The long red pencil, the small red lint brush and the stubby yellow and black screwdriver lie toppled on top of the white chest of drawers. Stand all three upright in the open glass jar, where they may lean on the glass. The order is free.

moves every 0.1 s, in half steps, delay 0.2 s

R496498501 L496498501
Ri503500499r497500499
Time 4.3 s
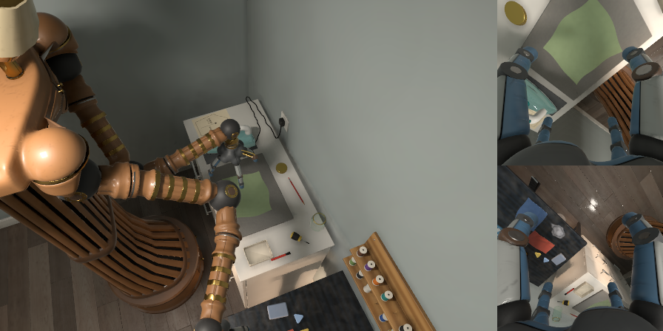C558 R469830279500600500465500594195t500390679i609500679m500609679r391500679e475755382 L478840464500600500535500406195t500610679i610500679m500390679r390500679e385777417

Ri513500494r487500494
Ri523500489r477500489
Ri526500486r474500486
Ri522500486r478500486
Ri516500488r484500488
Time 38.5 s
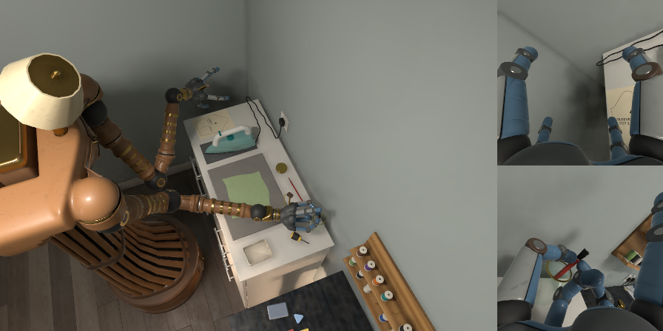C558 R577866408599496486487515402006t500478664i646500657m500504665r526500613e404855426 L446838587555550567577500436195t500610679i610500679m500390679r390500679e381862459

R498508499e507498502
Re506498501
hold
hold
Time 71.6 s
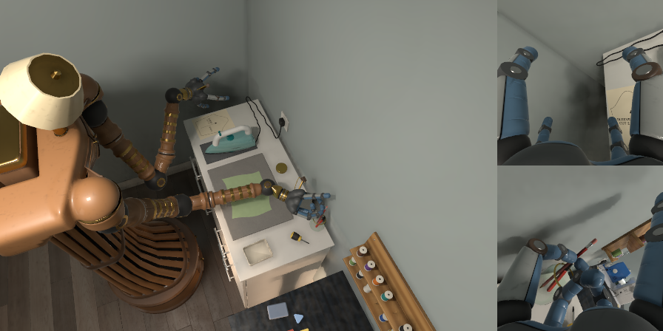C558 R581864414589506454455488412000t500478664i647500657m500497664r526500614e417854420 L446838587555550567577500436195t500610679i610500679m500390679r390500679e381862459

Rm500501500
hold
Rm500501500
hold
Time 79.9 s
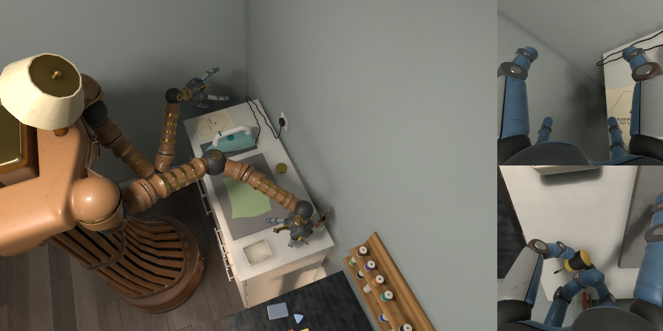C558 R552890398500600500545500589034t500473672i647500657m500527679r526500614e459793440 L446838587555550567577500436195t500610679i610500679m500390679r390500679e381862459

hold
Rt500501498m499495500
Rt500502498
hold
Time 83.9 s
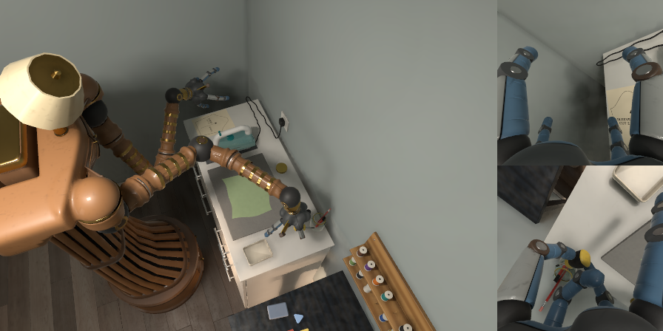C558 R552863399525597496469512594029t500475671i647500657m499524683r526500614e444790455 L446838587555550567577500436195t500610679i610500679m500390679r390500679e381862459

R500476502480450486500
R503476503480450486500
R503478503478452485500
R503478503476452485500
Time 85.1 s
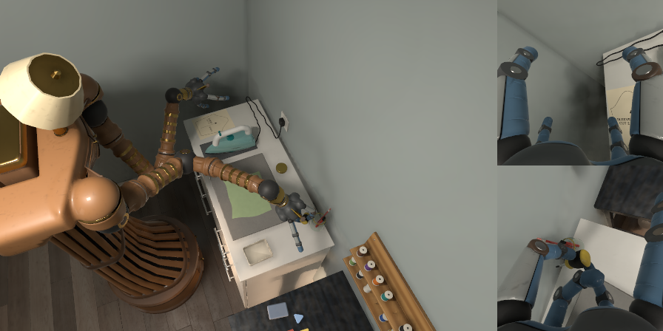C558 R557851403559580492420559504029t500475671i647500657m499524683r526500614e426816455 L446838587555550567577500436195t500610679i610500679m500390679r390500679e381862459

R512492505464460488500
R514490507464460486500
R514492507462462487500
R514492507460464487500
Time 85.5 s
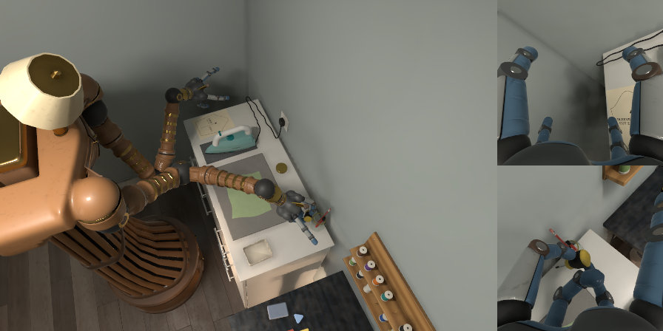C558 R561848405570571490433561458029t500475671i647500657m499524683r526500614e419832446 L446838587555550567577500436195t500610679i610500679m500390679r390500679e381862459

R516494506460466487500
R516496508458466488500
R516496508458468488500
R518496508456470488500
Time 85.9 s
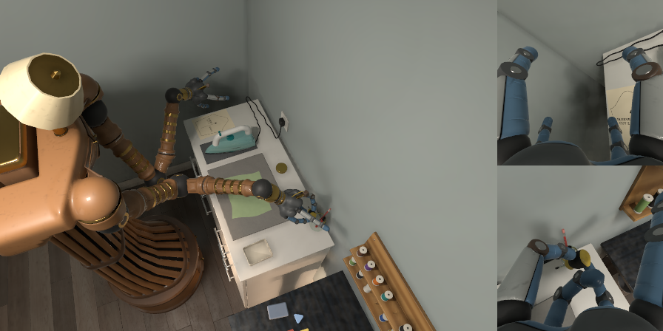C558 R564847406578562489450550429029t500475671i647500657m499524683r526500614e416841439 L446838587555550567577500436195t500610679i610500679m500390679r390500679e381862459

R518498508455470486500
R518498508454472487500e491534453
R516500506454474488500e494528458
R516502508458476489500e496526460
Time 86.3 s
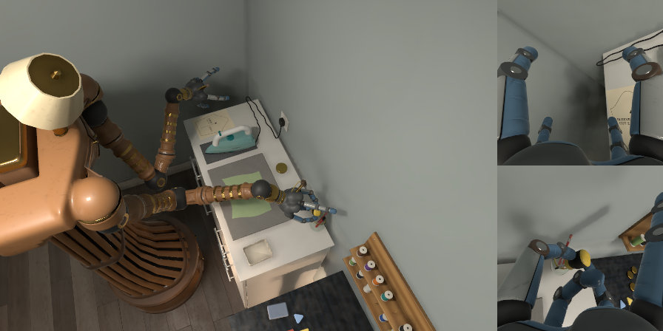C558 R570846409586550488475520405029t500475671i647500657m499524683r526500614e413852425 L446838587555550567577500436195t500610679i610500679m500390679r390500679e381862459

R514506507465480490500e495522464
R510506506473486492500
R504508501482492494500
R502506500491496496500
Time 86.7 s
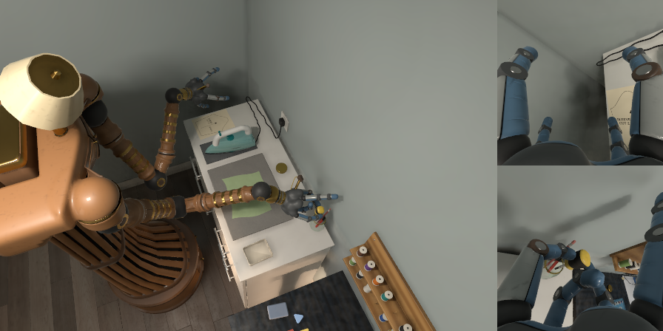C558 R573847410590542488489496401029t500475671i647500657m499524683r526500614e413856419 L446838587555550567577500436195t500610679i610500679m500390679r390500679e381862459

R500502500498498499500
R498498500
hold
hold
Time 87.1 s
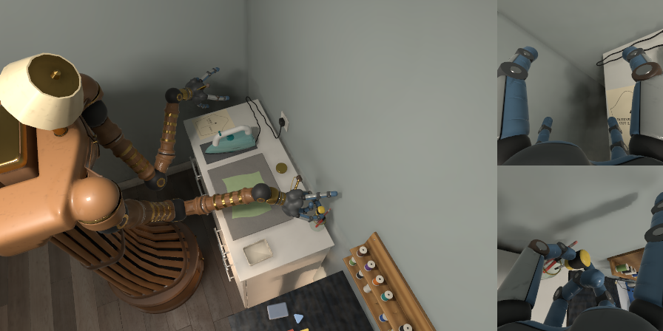C558 R574848411591539488492490401029t500475671i647500657m499524683r526500614e412858416 L446838587555550567577500436195t500610679i610500679m500390679r390500679e381862459

R500502500500500498500
R502506501497498497500
R507512504493498498500
R510518506493500496500
R506526507495500495500
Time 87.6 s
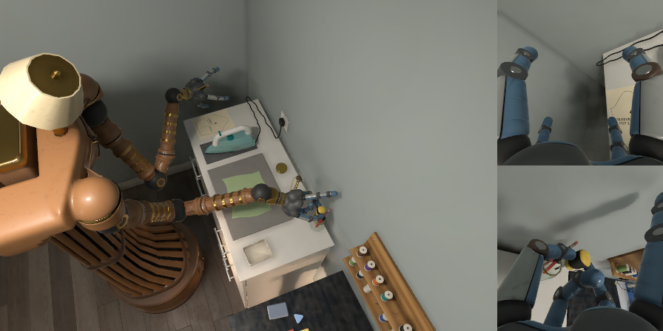C558 R574849411592538489492489401029t500475671i647500657m499524683r526500614e412858415 L446838587555550567577500436195t500610679i610500679m500390679r390500679e381862459

R501534504
R499536502498500499500
R499536502
R496532501500500500500
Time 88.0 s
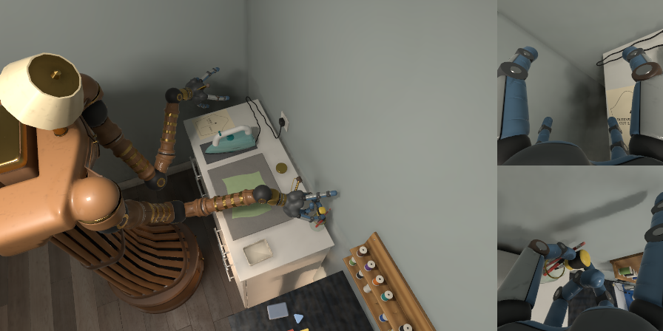C558 R576855412593535487492485401029t500475671i647500657m499524683r526500614e411859414 L446838587555550567577500436195t500610679i610500679m500390679r390500679e381862459

R496528501
R498524500
R498520500e499498506
R498516499
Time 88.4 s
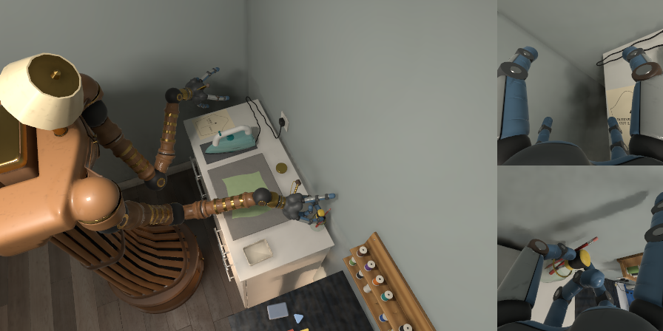C558 R576862413593535487492485401029t500475671i647500657m499524683r526500614e409861412 L446838587555550567577500436195t500610679i610500679m500390679r390500679e381862459

R498514499
R498510499
R498506499
hold
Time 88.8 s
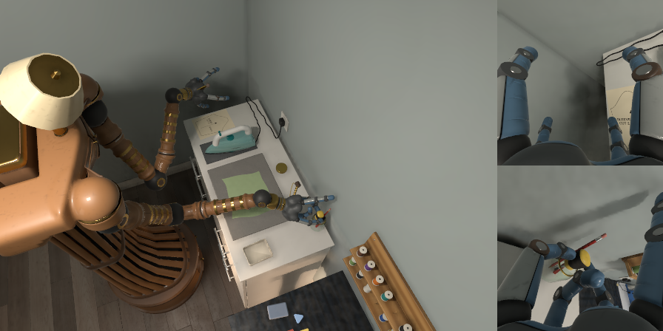C558 R576867413593535487492485401029t500475671i647500657m499524683r526500614e408861412 L446838587555550567577500436195t500610679i610500679m500390679r390500679e381862459

hold
hold
R498500500t500497500
R496502501
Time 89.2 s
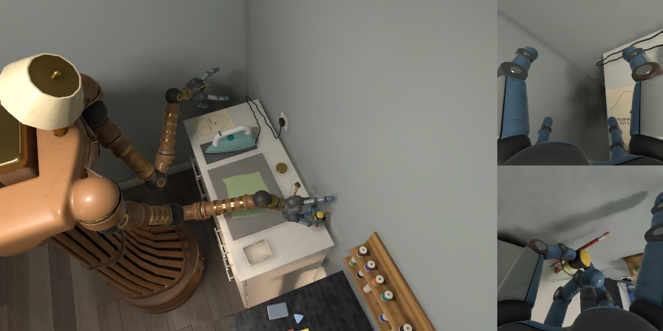C558 R576868413593535487492485401029t500475671i647500657m499524683r526500614e408861411 L446838587555550567577500436195t500610679i610500679m500390679r390500679e381862459

Rt500497500
Rt500497500
Rt500499499
Rt500502499m499497500
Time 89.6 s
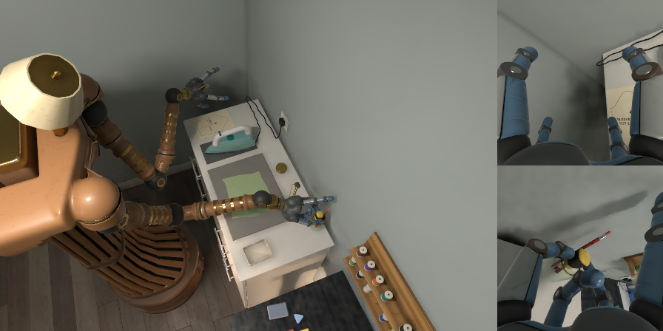C558 R576868413593535487492485401031t500472671i647500657m499522682r526500614e408861411 L446838587555550567577500436195t500610679i610500679m500390679r390500679e381862459

Rt500506498m499497500
Rt500506498
Rm500496499
R498498500t500503500
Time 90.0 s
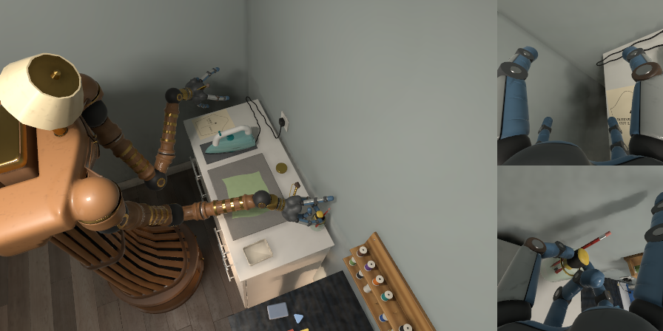C558 R576868413593535487492485401029t500473670i647500657m498522683r526500614e408861411 L446838587555550567577500436195t500610679i610500679m500390679r390500679e381862459

Rt500502501
Rt500504498
Rt500501499
hold
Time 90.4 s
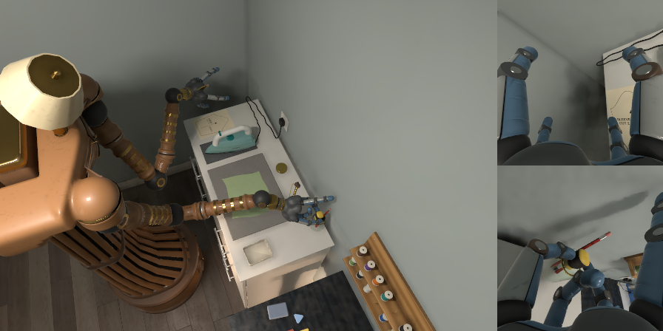C558 R576868414593535487492485401029t500474671i647500657m498523684r526500614e408861411 L446838587555550567577500436195t500610679i610500679m500390679r390500679e381862459

Rt500498500m501502500
Rt500498500
Rm502502500
Rt500499501m501502500
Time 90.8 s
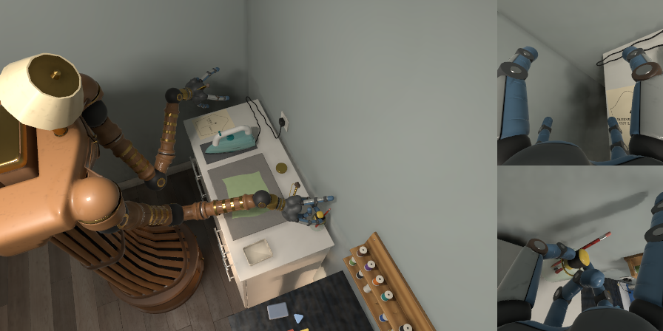C558 R576868414593535487492485401029t500474671i647500657m498523684r526500614e408861411 L446838587555550567577500436195t500610679i610500679m500390679r390500679e381862459

Rt500501501m501502500
Rt500502499
Rt500501499m501502500
hold
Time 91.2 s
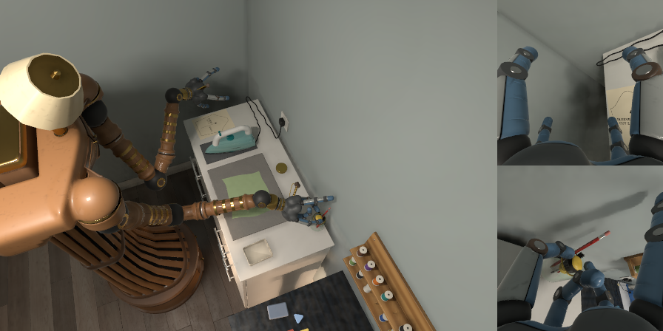C558 R576868414593535487492485401033t500474671i647500657m499526684r526500614e408861411 L446838587555550567577500436195t500610679i610500679m500390679r390500679e381862459

Rt500501499m500502500
Rm500502500
Rt500501500m500502500
Rt500499502m500502500
Rt500498503m500502500
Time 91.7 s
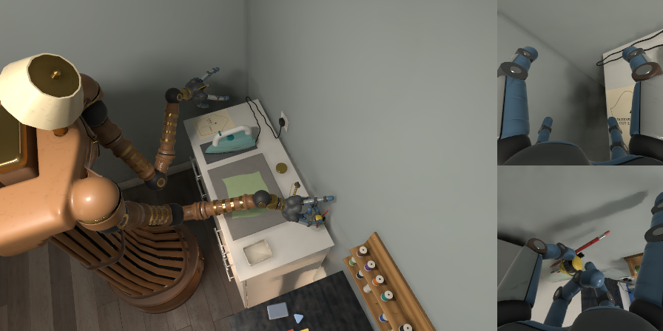C558 R576868414593535487492485401034t500475670i647500657m500528684r526500614e408861411 L446838587555550567577500436195t500610679i610500679m500390679r390500679e381862459

R498496499t500496505m500508500
R494490499t500500501
R486482501500500502500t500501499m500508500
R474470502501500504500t500501498m500508499
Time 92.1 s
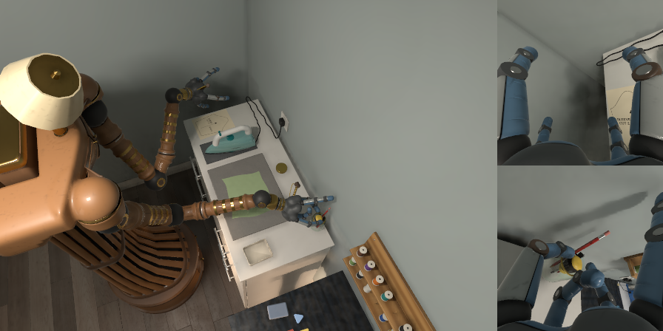C558 R576868414593535487492485401041t500472674i647500657m500532684r526500614e408861411 L446838587555550567577500436195t500610679i610500679m500390679r390500679e381862459

R458456504500500510500t500498501m500508499
R438448507502500518500t500492506m500508499
R426444510503500522500m500507498e486494520
R422444511504500524500m500503498
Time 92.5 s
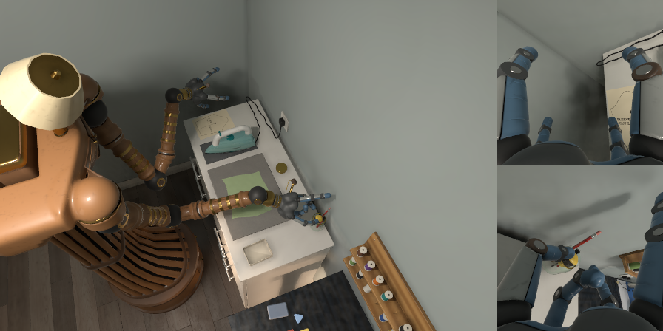C558 R569861414591540488493485401050t500472673i647500657m500541683r526500614e406862411 L446838587555550567577500436195t500610679i610500679m500390679r390500679e381862459

R432452510503502522500m500500497
R452468505502502518500m500497497
R474482502501502512500m500497498
R490490500
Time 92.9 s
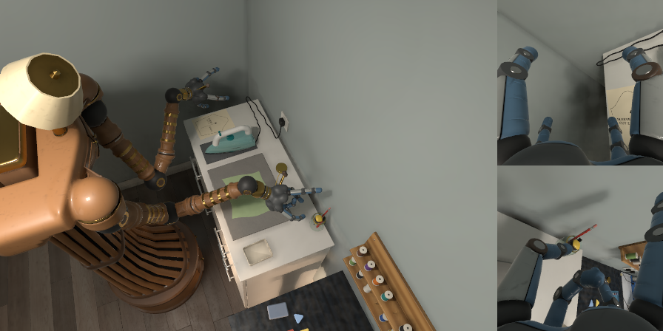C558 R553851417584554489496486401059t500466678i647500657m500545680r526500613e402862414 L446838587555550567577500436195t500610679i610500679m500390679r390500679e381862459

hold
R497498497
hold
R493498498t500483500m500509500r459500557
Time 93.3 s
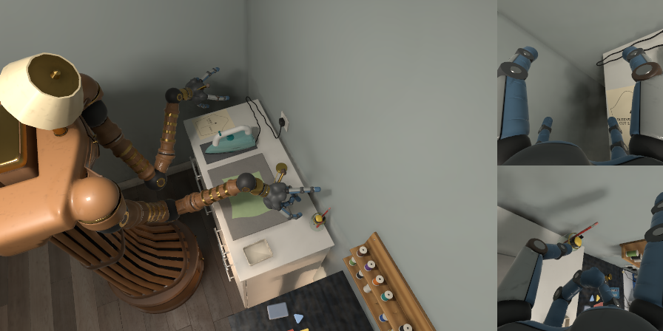C558 R551850417581557489496486401057t500466678i647500657m500543679r526500613e403860416 L446838587555550567577500436195t500610679i610500679m500390679r390500679e381862459

R489494498503502503500t500478500m500514500r381500571
R481488498506504507500t500475500m500519500r337500540
R468478497506506509500t500479500m500520500
R456472498507508513500t500481500m500519500r427500475
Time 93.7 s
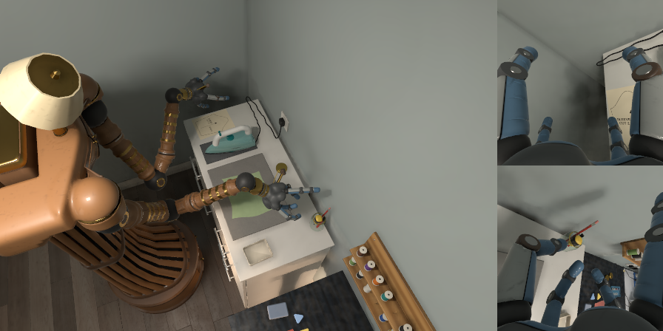C558 R550849417580558489495488401083t500448679i647500657m500551679r466500681e403860417 L446838587555550567577500436195t500610679i610500679m500390679r390500679e381862459

R448466498511510518500t500482500m500519500r477500484
R444464497511512520500t500482500m500519500e511466555
R442462498511512520500t500482500m500519500r495500496
R446466499511512520500t500482500m500519500r495500496
